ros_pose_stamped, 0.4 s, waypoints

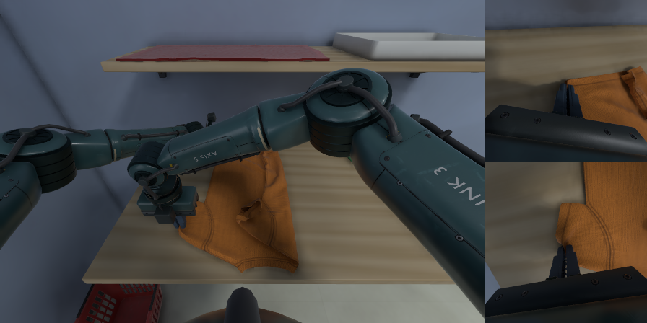R 393 156 795, 11 0 -99, 0 -100 0, 4. L 696 65 798, 64 -30 -71, -42 -91 0, 2. Base. Head 0 38. Camera 115 0 1206, 79 0 -61, 0 -100 0
right_pose: {position: {x: 0.3928, y: 0.1562, z: 0.7950}, orientation: {x: -0.998, y: 0.000, z: -0.057, w: 0.002}}
right_gripper: {position: 0.0040}
left_pose: {position: {x: 0.6960, y: 0.0647, z: 0.7976}, orientation: {x: 0.902, y: -0.199, z: 0.372, w: 0.085}}
left_gripper: {position: 0.0022}
base: {forward: 0.0000, left: 0.0000, turn_left: 0.000}
head: {pan: -0.001, tilt: 0.663}

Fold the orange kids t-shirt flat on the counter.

right_pose: {position: {x: 0.3926, y: 0.1529, z: 0.7930}, orientation: {x: -0.999, y: 0.001, z: -0.055, w: 0.002}}
right_gripper: {position: 0.0050}
left_pose: {position: {x: 0.6952, y: 0.0638, z: 0.7931}, orientation: {x: 0.904, y: -0.200, z: 0.368, w: 0.085}}
left_gripper: {position: 0.0029}
base: {forward: 0.0000, left: -0.0001, turn_left: 0.000}
head: {pan: -0.002, tilt: 0.662}
